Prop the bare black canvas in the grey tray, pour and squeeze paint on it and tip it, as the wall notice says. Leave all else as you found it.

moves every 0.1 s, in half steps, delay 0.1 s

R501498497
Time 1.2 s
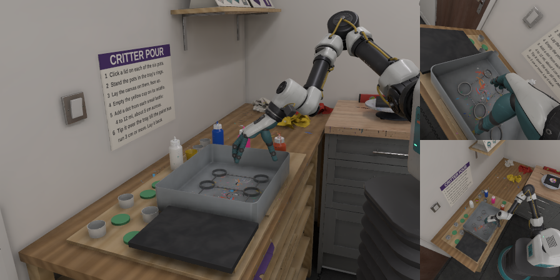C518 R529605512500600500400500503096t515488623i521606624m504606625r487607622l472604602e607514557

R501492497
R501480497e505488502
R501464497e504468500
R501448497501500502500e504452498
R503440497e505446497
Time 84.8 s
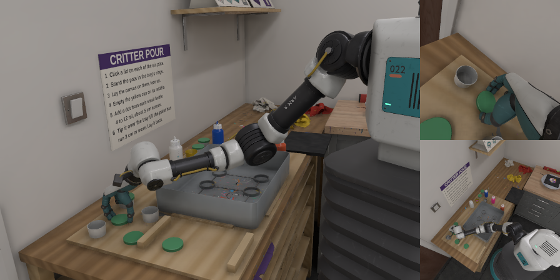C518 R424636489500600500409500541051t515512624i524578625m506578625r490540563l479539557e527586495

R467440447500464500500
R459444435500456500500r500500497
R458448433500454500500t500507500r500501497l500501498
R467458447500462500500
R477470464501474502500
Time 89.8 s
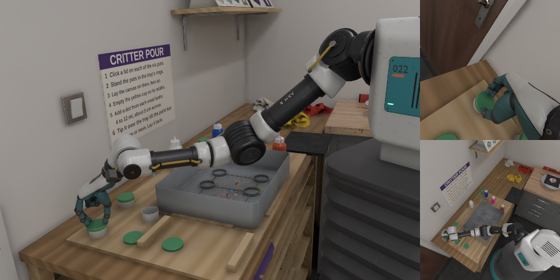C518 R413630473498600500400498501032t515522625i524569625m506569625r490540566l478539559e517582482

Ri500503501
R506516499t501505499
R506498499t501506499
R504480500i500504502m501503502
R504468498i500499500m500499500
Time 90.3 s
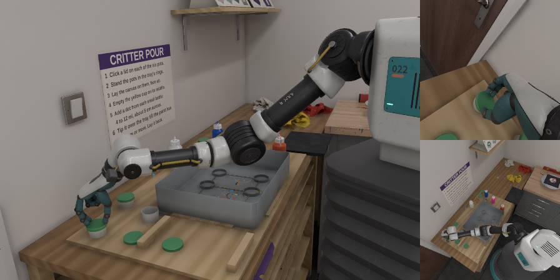C518 R413630473499600500400499501031t515524624i524571625m506570625r490540566l478539559e518582483

R511464495500494500500t501500500i500500499m500501500
R525476493500480500500t500491501i500506500m500507500
R540488491500464500500t500482501i500515500m500515500
R549494486500450500500t499480500i500516500m500516499
R554494484500442500500m500511499
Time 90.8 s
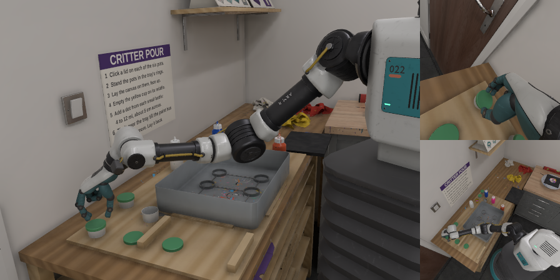C518 R417625472500600500401500488043t515519624i524577626m506577626r490540566l478539559e520582490

R556494483499438498500
R558494482499438498500t500498500i500502500
R557494480500438500500
R557494480500438500500
R553494482499440498500
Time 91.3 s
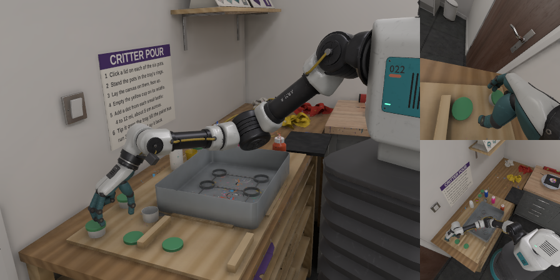C518 R430625468500600501420500440068t515505624i524588625m506588625r490540566l478539559e526579506

R546494485497450499500
R535494490497462499500
R523496494499476498500
hold
R503496497500498500500
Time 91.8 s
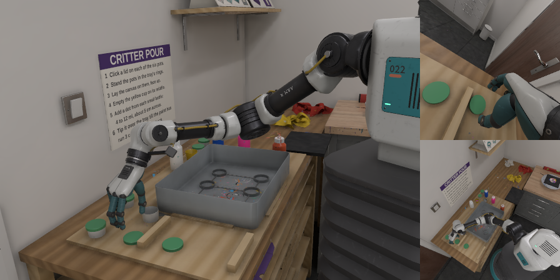C518 R440624465500600500449500414068t515505624i524588625m506588625r490540566l478539559e526574512

hold
hold
R502520499
R499544498
R499556498
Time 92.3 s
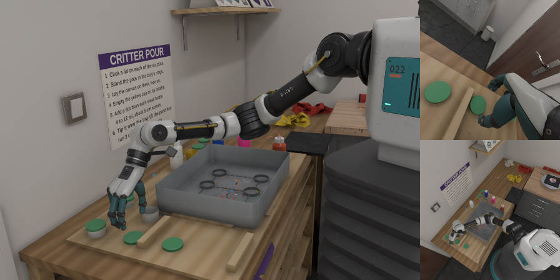C518 R440627465500600500449500414068t515505624i524588625m506588625r490540566l478539559e527577510

R499552498
R499542498
R502528499t500507500i500494500m500494500
R502512499t500513500i500488500m500488500
Rt500513500i500488500m500488500
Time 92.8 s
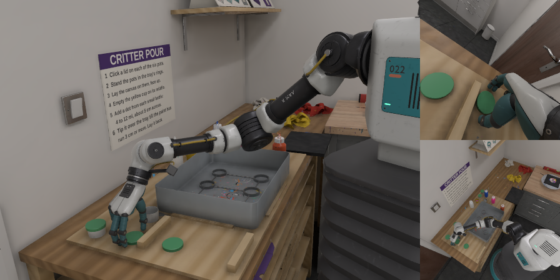C518 R440638464500600500449500414066t515506624i524587625m506587625r490540566l478539559e527581505

Rt500502500i500499500m500499500
Rt501505500i500499500m500500499r500500498l501500499
Rt501507500r500500497l501500497
R503496501i499497500m500497500
R504476505500494500500t500507499r500500497l501500497
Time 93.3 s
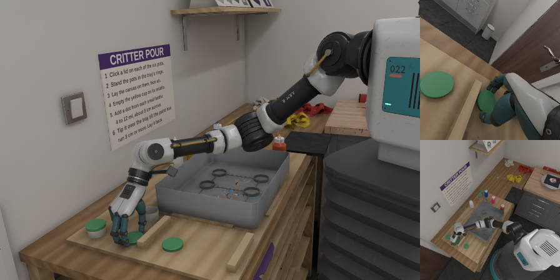C518 R439638465500600500449500414052t515514624i524581626m506581625r490540564l479539558e527581505

R508454514500486500500t500507499i499495499m500496500r500500497l501500498
R514446535500466500500
R521454554500448500500r500500497l500500498
R524460566500436500500
R526462567500432500500
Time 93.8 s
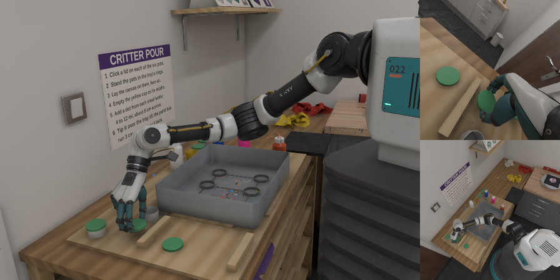C518 R442630471500600500468500405051t515514624i523580625m506580625r490540561l479539555e524573511

R526462565499434498500i500496500r500501498l500501499
R525462563499436498500
R522470552499448498500
R517478536500464500500r500501499l500501499
R512488517502482499500
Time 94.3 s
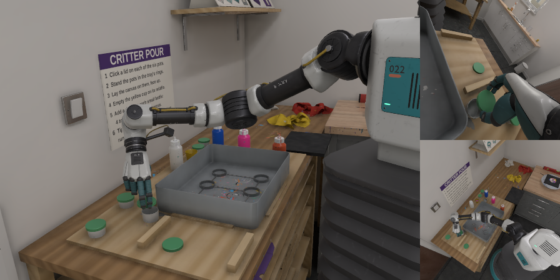C518 R447621488500600499525500403051t515514624i524580625m506580625r490541558l479540553e516564510

R507492506502492499500
hold
hold
hold
hold
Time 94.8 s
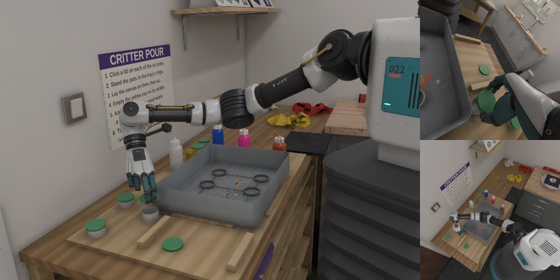C518 R448621490500600500530500405051t515514624i524580625m506580625r490542557l478541552e516564509

hold
R505496497
hold
hold
hold
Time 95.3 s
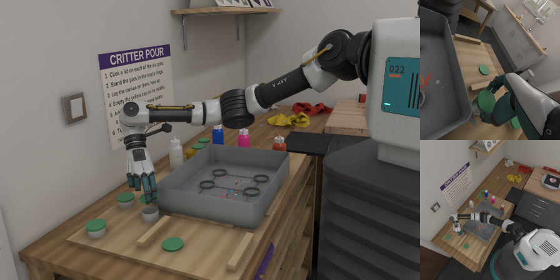C518 R448621489500600500530500405051t515514624i524580625m506580625r490542557l478541552e516564509

R505510496513500505500
R506526493524500509500
R506530489527500510500
R505526491521500508500
R504520494513500505500
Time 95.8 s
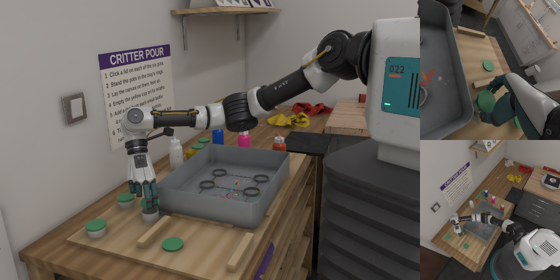C518 R448626489495599514530515406051t515514624i524580625m506580625r490542557l478541552e519569509

R504518498
R502512504
R501506506
R499500507
R499498507497500497500
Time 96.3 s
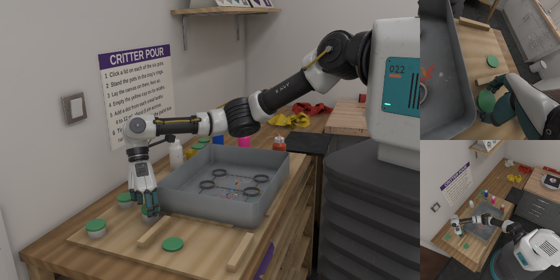C518 R448630490494598518530519406051t515514624i524580625m506580625r490542557l478541552e519570507

R501500506487500495500
R502502504480500494500
R502502504477500493500
R503502501478500495500t500505500i500497500
R504500500487500495500t500502500i500499500m500499500
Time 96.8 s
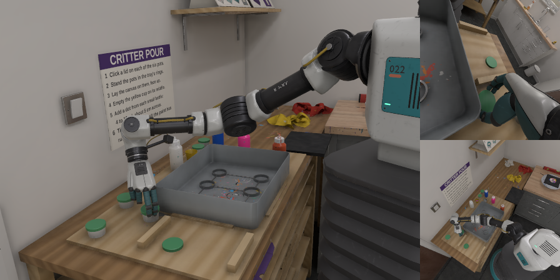C518 R447631491498600506530506405051t515514624i524580625m506580625r490542557l478541552e516568504

R504498498495500498500t500499500i500501500m500501500
Rt500497500i500504500m500504500
Rt500497500
R506496499
R506494499t500498500r500500502l500499502
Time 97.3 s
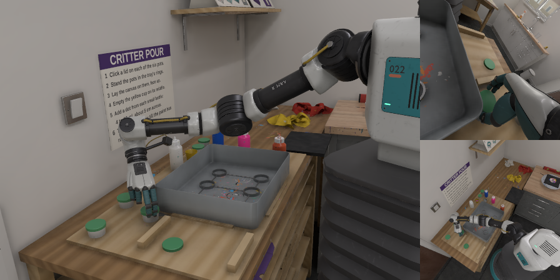C518 R447632491500600500530500405056t515512624i524583625m507583625r490542557l478541552e513567502

R504482498r500500504l500499504
R503474497r500499503l500499503
R503478497
R505488497r500500502l500500502
Rr500500502
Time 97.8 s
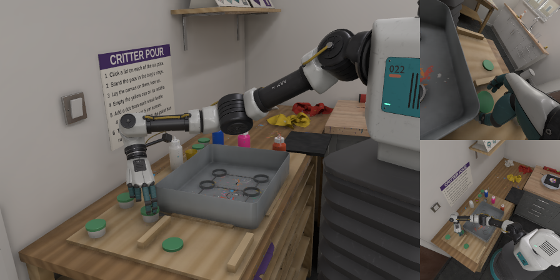C518 R447629490500600500530500405059t515510624i524584625m507584625r490541561l478540555e514567504

Rt500506500i500494500m500494500r500499505l501499504
Rt500512500i500488500m500488500
Ri500488500m500488500
Rt501500500i500499500m500499500
Rt501505499i499498499m500498499r500501499l500501499
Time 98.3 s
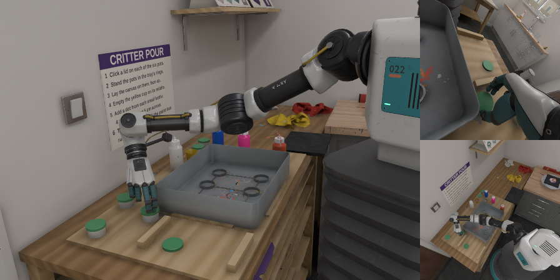C518 R447629490500600500530500405040t515519625i524574625m507574625r490540566l479539560e514567504

Rt500503500i500497500m500497500r499500500l500501500
Rt500504500i500495500
Rt500499500i500501500m500501500r500500501l500500501
Rt500505500i500498500m500498500r500500499l500500499
Rt500499500i499500500m499500500r501500500l500499500
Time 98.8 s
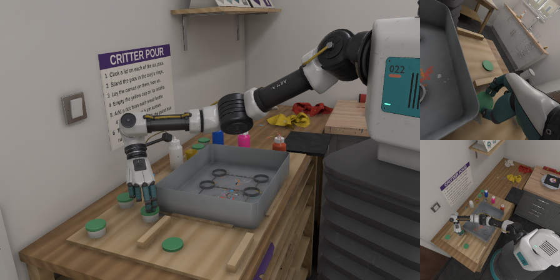C518 R447629490500600500530500405034t515522624i524571625m506571625r490540566l479540560e514567504

Rt500504499i500497500m500497500r500500499l501500499
Rt499500500i500501500m500501500r500500501l501500501
R504498498i500499500m500499500
R504508498
R505516497i500499500
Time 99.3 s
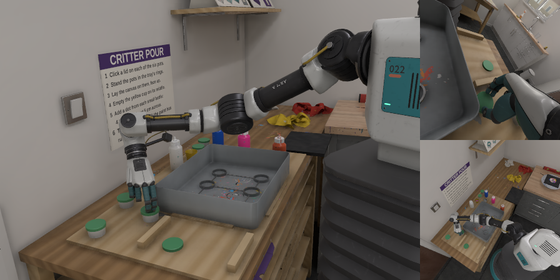C518 R447629490500600500530500405031t515524624i524571625m506571625r490540566l479539560e514567504

R505522497
R505528497
R505528497t501500500
hold
Rt501503499r500500499l500500499
